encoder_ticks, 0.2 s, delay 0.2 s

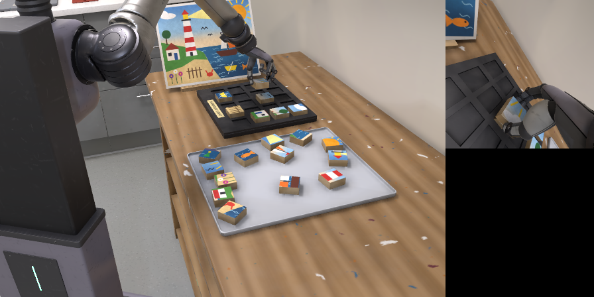R joints 123 2 -19 81 -26 -26 67, 569 -343 78, -12 2 -99, 54 -84 -9, 39, tips 12 13 105, 20 64 105, 5 65 105, -8 36 47. Torso joints 749. Base. Camera -721 -599 610, 83 25 -51, 26 -96 -5
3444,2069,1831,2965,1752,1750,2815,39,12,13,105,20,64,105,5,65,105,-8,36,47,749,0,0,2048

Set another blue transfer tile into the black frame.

3227,2081,1905,2517,1796,1488,2786,24,14,30,101,19,56,104,6,57,103,-8,36,46,748,0,0,2048
